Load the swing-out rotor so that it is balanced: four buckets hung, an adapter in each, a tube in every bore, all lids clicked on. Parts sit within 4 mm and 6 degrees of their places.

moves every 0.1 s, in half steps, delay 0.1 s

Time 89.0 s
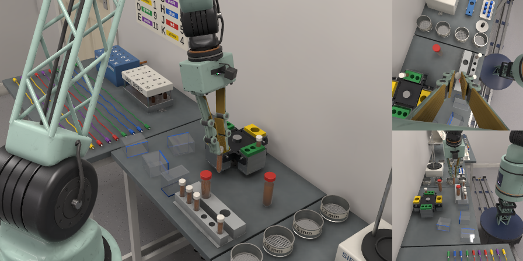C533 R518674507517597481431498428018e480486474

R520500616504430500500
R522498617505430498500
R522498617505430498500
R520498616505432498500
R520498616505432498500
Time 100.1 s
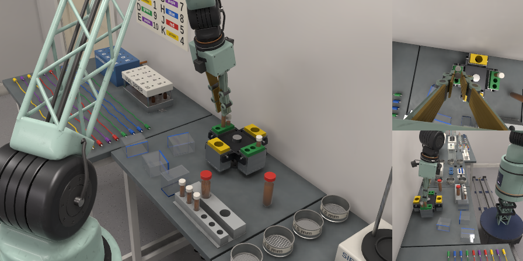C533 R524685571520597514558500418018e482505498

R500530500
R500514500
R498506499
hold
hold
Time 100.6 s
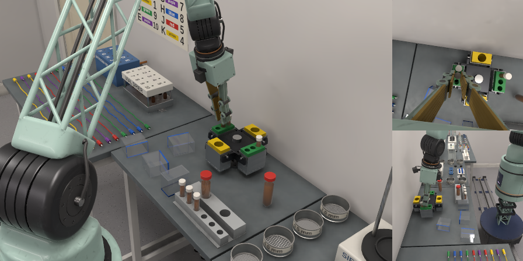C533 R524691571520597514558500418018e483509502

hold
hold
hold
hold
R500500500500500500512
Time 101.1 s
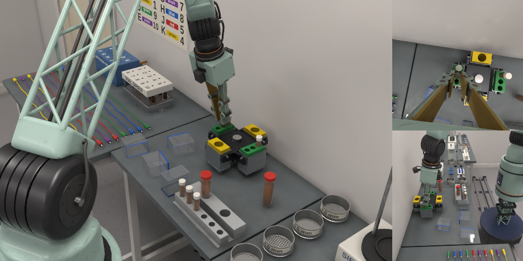C533 R524691571520597514558500418018e483509502

hold
hold
hold
R501494498
R499470493499502502500
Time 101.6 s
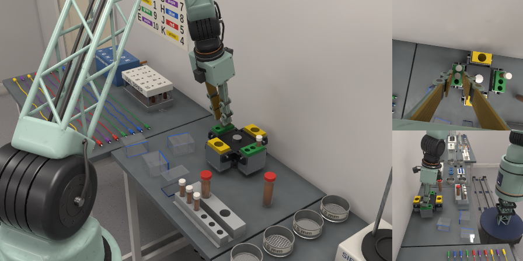C533 R524691571520597514558500418031e483509502

R496446482499506502500
R488452452500514504500
R481476419498524508515
R479496402496530511500
R478502396496530511500
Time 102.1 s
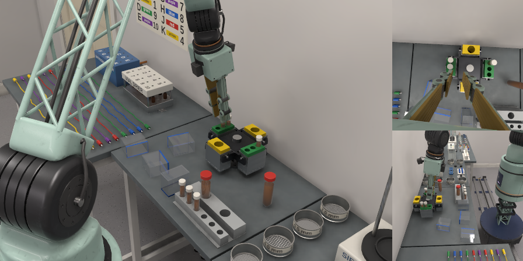C533 R522683559518598511547502412037e481501494

R478504396496530511500
R476506395494530510500
R476504395493530512500
R476506395493530512500
R478504396493532512500
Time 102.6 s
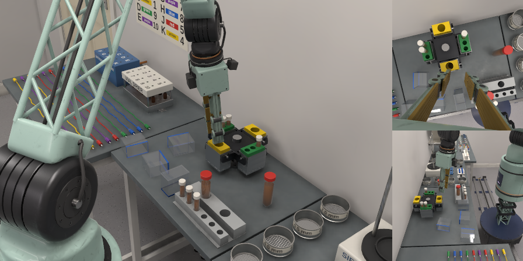C533 R516683532511599506522504403045e483493483

R476506395493532512500
R477506398493530512500
R477508401493528512500
R482518421494522510500
R490530449496516507500
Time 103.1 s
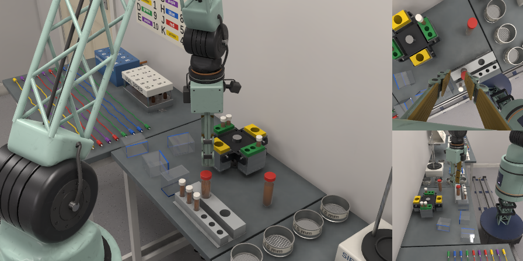C533 R510685506503600502496502400045e487489473

R495524476495508504500
hold
R500500500
hold
R500504500
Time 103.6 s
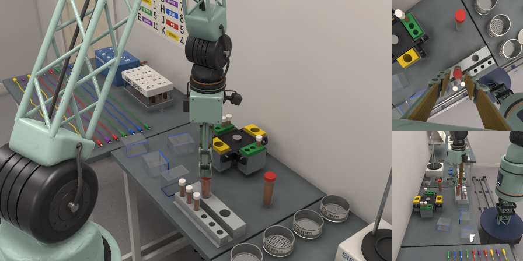C533 R509689501500600500491500400045e491491474

R501512498
R501520498
R501528498
R500528500
R500518500
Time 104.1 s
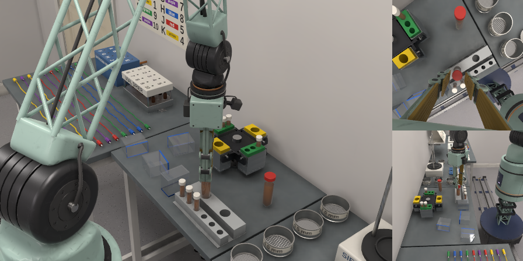C533 R510693501500600500491500400045e493493477

R500506500
hold
R500500500500500500479
R500500500
hold
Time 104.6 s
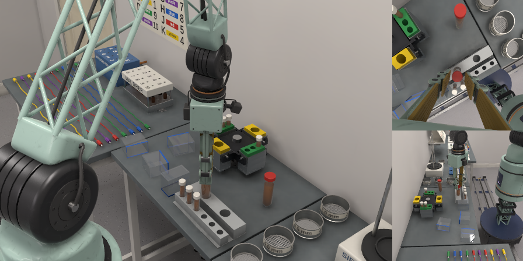C533 R510695501500600500491500400045e495495479

hold
hold
hold
R500482500
R500452500500500500490
R499422502
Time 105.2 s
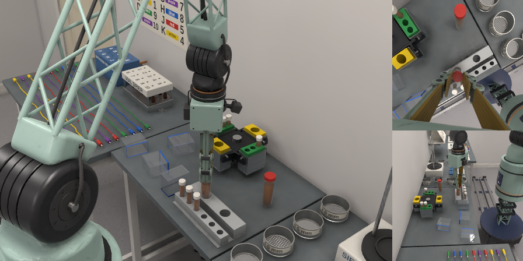C533 R510694501500600500491500400031e494494478

R500404504
R504404521500498500500
R511412545499494502500
R521438573499492502500
R526464592499490502500
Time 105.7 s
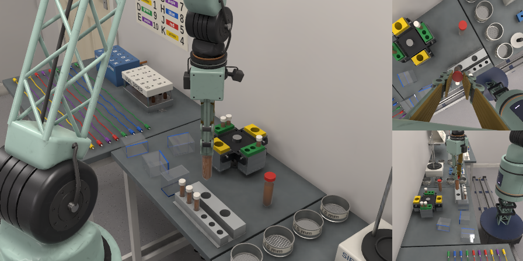C533 R510671505501600500492500400031e482481462

R528484602500488500500
R528492607503488499500
R528494607503488499500
R527494604505488498500
R523506591505490498500
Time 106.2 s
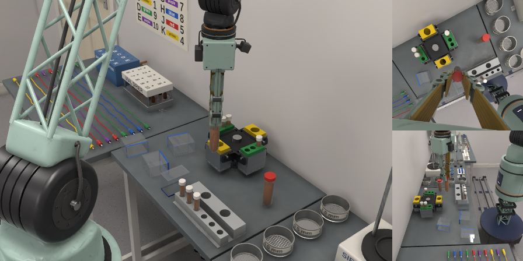C533 R517665531499600498502498400031e482486472

R517524564505492498500
R511530538
R503518515
hold
R498500499
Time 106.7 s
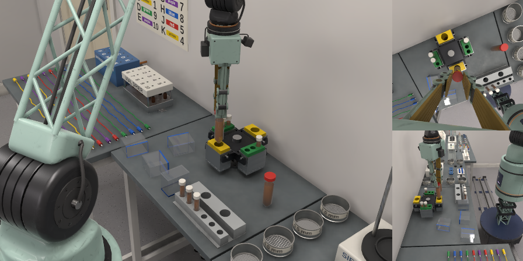C533 R521669546500600499508499400031e485493481

hold
hold
R502510501
R503520499
R503536499
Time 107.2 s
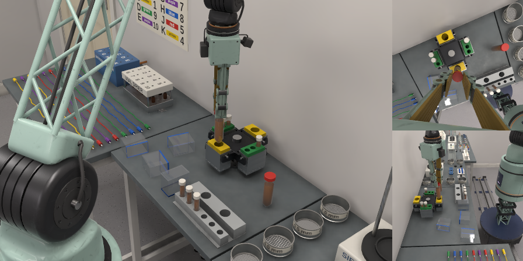C533 R520670545500600500508500400031e485493481

R498544499
R500556500500500500500
R500562500
R500556500
R500542500
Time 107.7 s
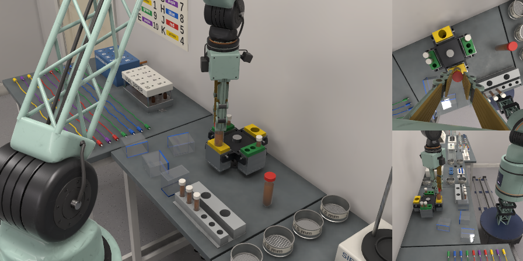C533 R521682545500600499508499400031e489500488

R500520500
R500508500
hold
hold
hold
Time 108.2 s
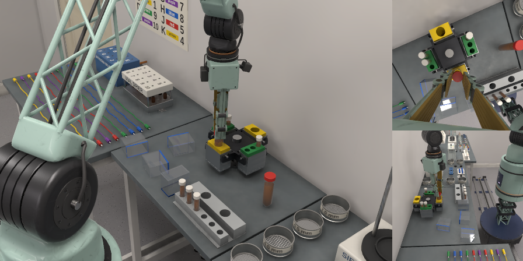C533 R521688545500600500508500400031e491503492

R500500500500500500512
hold
hold
hold
R498494499
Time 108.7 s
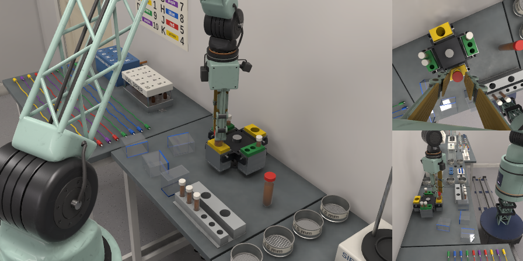C533 R521688545500600499508500400043e491503492

R496466495500502500500
R488440484500506500500
R469448453500518500500
R449480424500530500489
R437510408500538500500
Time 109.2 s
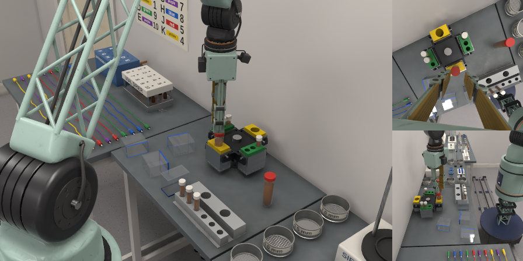C533 R518679541500600500502500400043e487496485

R434520404499540502500
R434528404496540503500
R436530405496540503500
R437534408497538501500
R443542413496536503500
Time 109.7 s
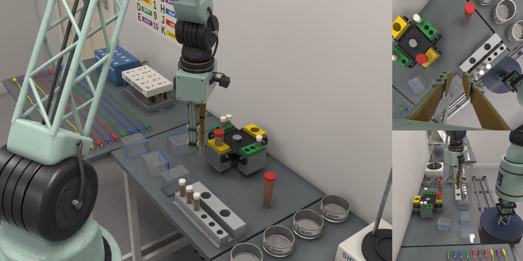C533 R502684517501600501467501405032e481489478

R459556438496524503500
R477562467496514503500
R491544488
hold
hold
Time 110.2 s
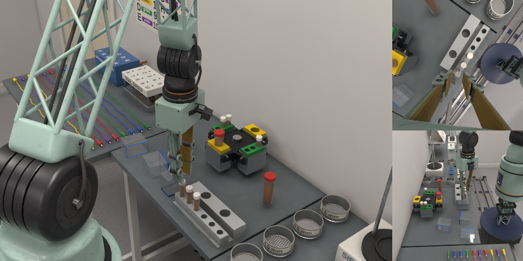C533 R493697503501600500450501414032e484496486

hold
hold
R500510500
R502522501
R502530501
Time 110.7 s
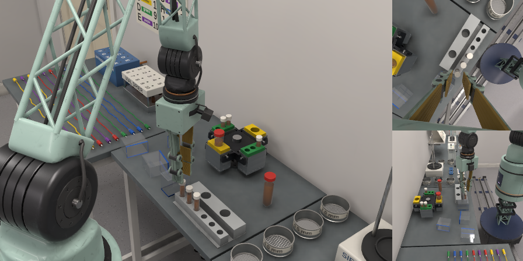C533 R493697503500600500450500413033e484496487

R501528498500500500480
hold
R500506500
hold
hold
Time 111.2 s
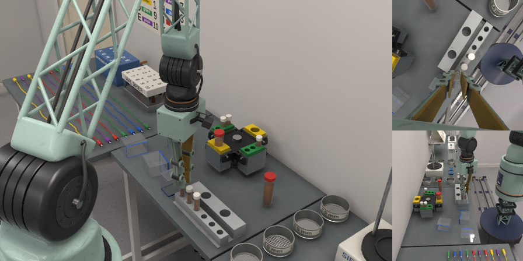C533 R493702503500600499450500414019e487501491

hold
R500494500500500500490
R500466500
R500432500
R501406503500498500500
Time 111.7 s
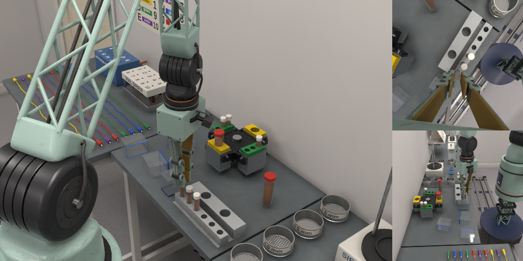C533 R493700503500600500450500414018e486499489

R505400512500494500500
R516406534499484502500
R526424560499470502500
R538456585499458502500
R544480598500452500500
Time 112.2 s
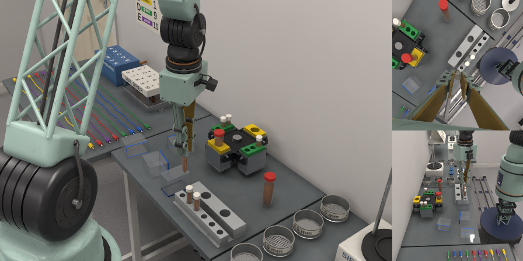C533 R496677509500600500460500408018e476483470

R547494604501450498500
R547498604503448499500
R546498603504448497500
R546498603505450498500
R546500603505450498500
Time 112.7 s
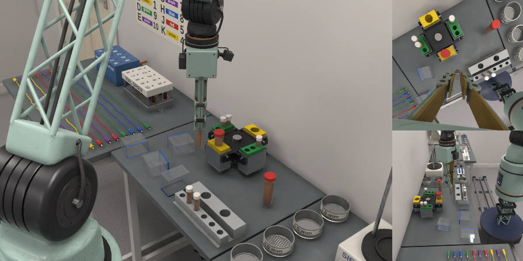C533 R507673535499600498504498400018e479489479

R547498604505448498500
R547498604505448498500
R543500599504452497500
R534518578504462497500
R524534552504474497500
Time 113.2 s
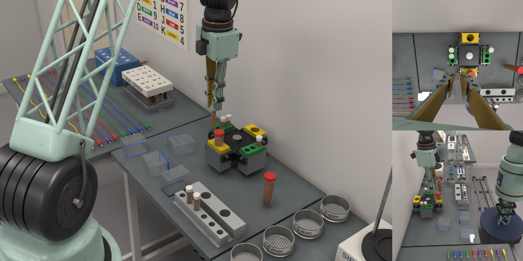C533 R518672562499600498548499412018e484500492

R511530525505488498500
hold
hold
hold
hold
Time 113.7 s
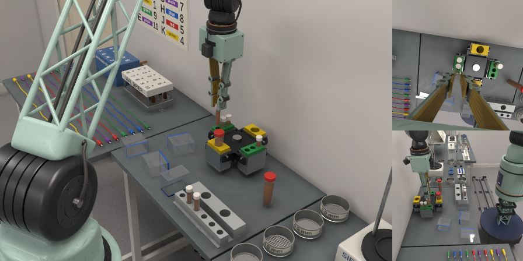C533 R521677569500600500558500418018e487505497

hold
R502508501
R503516502499498502500
R503526502
R502532501
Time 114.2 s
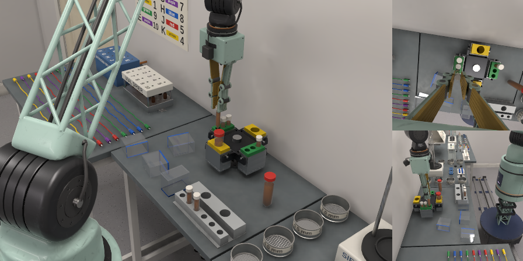C533 R521679569499600500558500419018e487506498

R500542500501500498500
R500548500
R498546499
R500532500
R500516500
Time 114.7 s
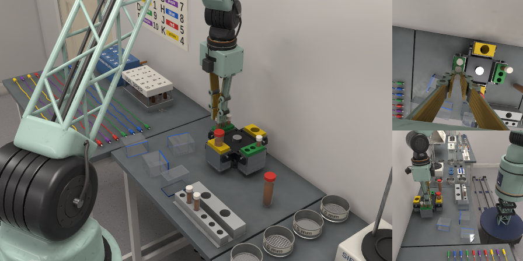C533 R521690569500600499558500419018e490512503

R500506500
hold
hold
R500500500500500500512
hold
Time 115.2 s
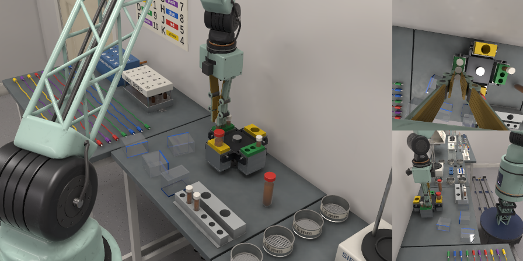C533 R521691569500600500558500419018e490514504

hold
hold
R500494500
R500468496500502500500
R496442486500506500500
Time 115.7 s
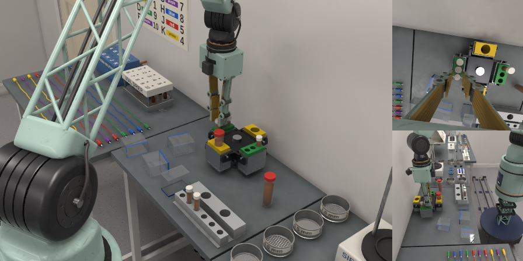C533 R521691569500600500558500419030e490513504

R487438458500518500500
R477454430500532500500
R469482407499542502500
R466500401497544501500
R467512399497546501500
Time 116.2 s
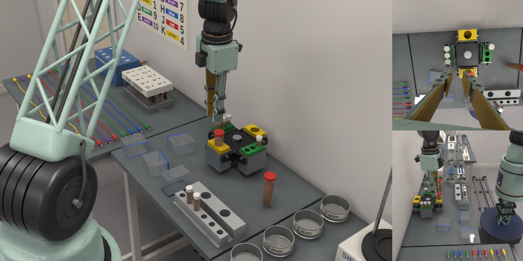C533 R516680553500600501537501407030e486501492

R465512398497546501500
R466510396496546503500
R465512398496544503500
R466512401496544503500
R465512398496546503500
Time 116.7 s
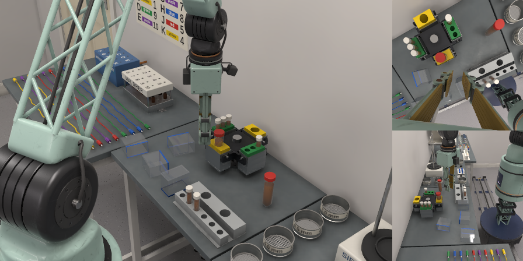C533 R508683527500600502497502400030e484492481

R468512400495546502500
R467512399495544502500
R467526406497542501500
R471542416497538501500
R481554444496526503500
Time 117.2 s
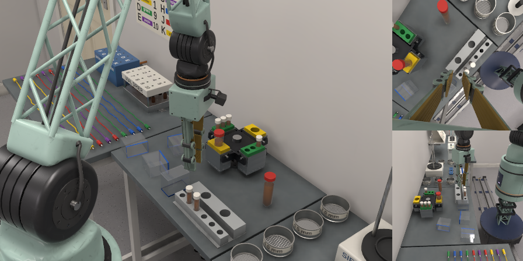C533 R500688502501600502458502409030e484488475

R489556471495512502500
R496538491
R497514498497500501500
hold
hold
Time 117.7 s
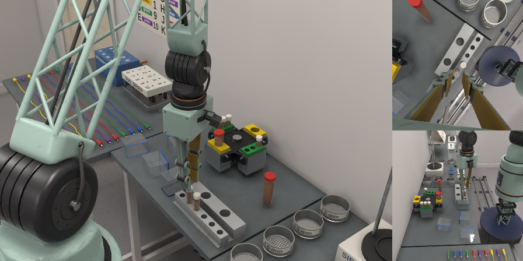C533 R498697496500600500450500414030e490495482

hold
hold
R502512501
R503522499
R503530499
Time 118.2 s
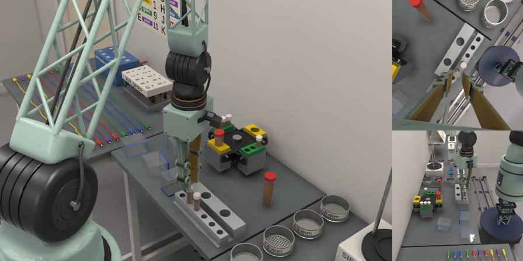C533 R498698496500600500450500414030e490496483

R499526497500500500482
R498516499
hold
hold
hold
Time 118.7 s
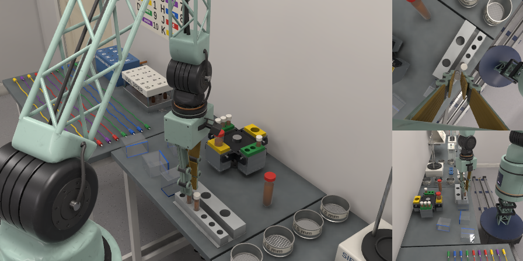C533 R498702495500600500450500414019e493500487

hold
R500494500
R502466501500500500490
R500434500
R503406504500498500500
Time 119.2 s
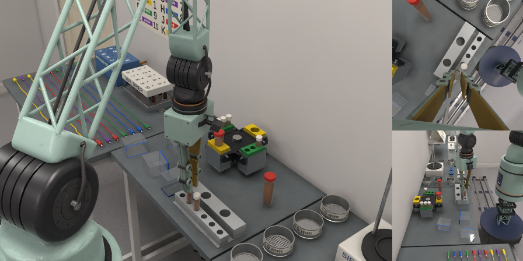C533 R498698496500600500450500413019e492498485

R509398509500492500500
R529406525499478502500
R552426547499464502500
R572458565497452501500
R580480574498446499500
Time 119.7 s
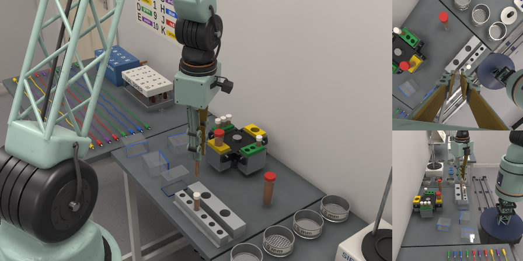C533 R505675502499600500467500406018e481482465

R585494577501442498500
R585498577504440497500
R585498577504440497500
R585498577504442497500
R584496576504442497500
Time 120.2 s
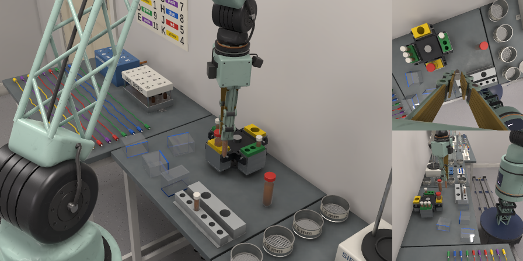C533 R526673522498600499519499402018e490488471

R581500572505444496500
R565516556505456496500
R543532538502470497500
R522528519502484497500
hold
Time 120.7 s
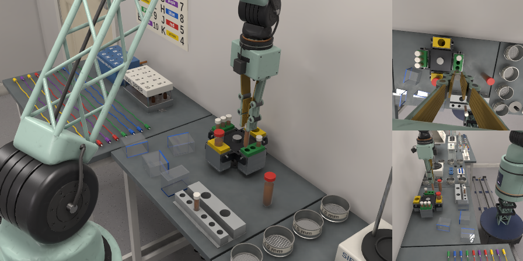C533 R542677537499600498555499417018e500498479

R498502499504500497500
hold
R500502500
hold
R500508500
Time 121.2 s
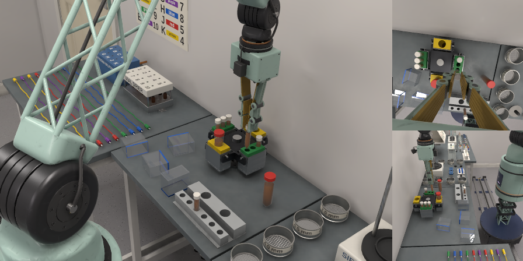C533 R542677537500600500556500417018e500498480

R500516500
R500526500
R500532500
R500542500
R498548499
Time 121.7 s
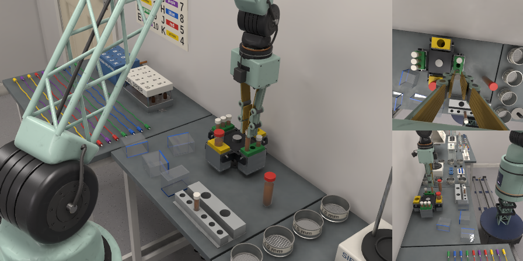C533 R542683537500600500556500417018e502501482

R500546500
R500532500
R500516500
hold
hold
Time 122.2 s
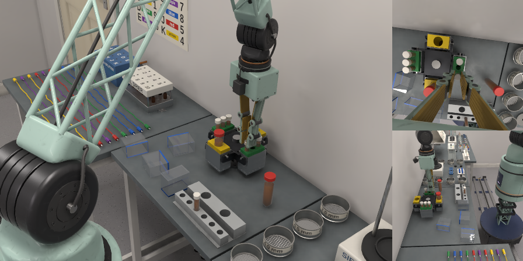C533 R542691537500600500556500417018e506507487

hold
hold
R500500500500500500512
hold
hold
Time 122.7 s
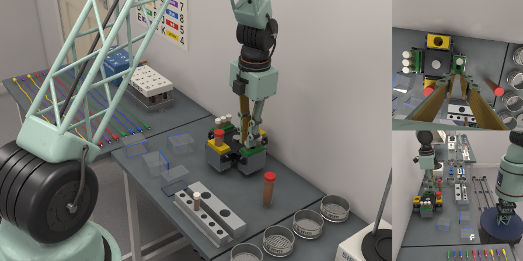C533 R542691537500600500556500417018e506507487

hold
hold
hold
R500496500
R496468495500504500500
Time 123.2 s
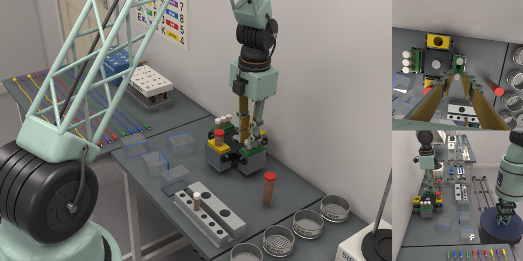C533 R542691537500600500556500417031e506506487

R485442485500512500500
R464450457500528500500
R444482432500544500500
R432506417499554502500
R428512412499558502500
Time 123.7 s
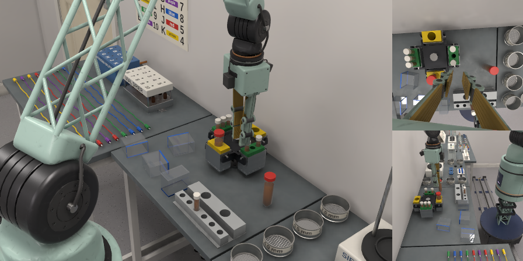C533 R534683527500600501535501406030e499497479

R429518413497558501500
R427520414496556503500
R427518414496556503500
R428518412496558503500
R429520413498556503500
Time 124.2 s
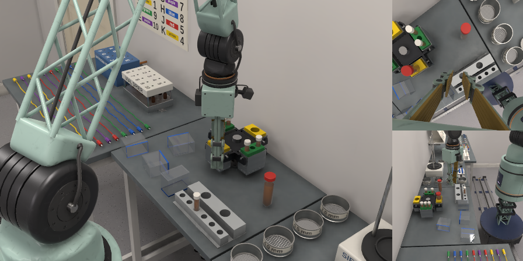C533 R516687504501600501484501401030e494491473

R434522417498552503500
R452536439496540503500
R469548465496524503500
R487538486496510503500
hold
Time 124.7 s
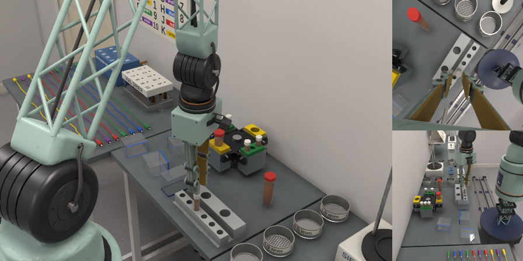C533 R503696489501600501450501413030e494493476

R499498497
hold
R500504500
R500512500499500502500
R502522501
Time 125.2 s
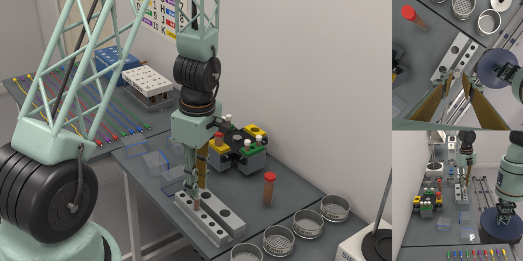C533 R503697488500600500450500413031e496495478

R502528501
R501528498500500500482
R499518497
hold
R500498500
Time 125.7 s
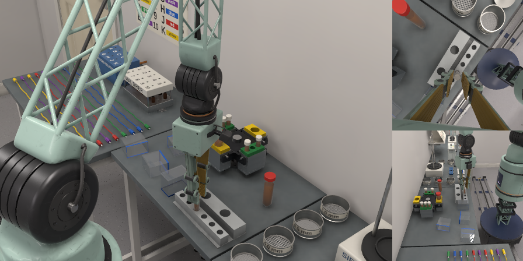C533 R503703488500600500450499414021e500500483

hold
hold
R500494500
R499468502500500500490
R499436502
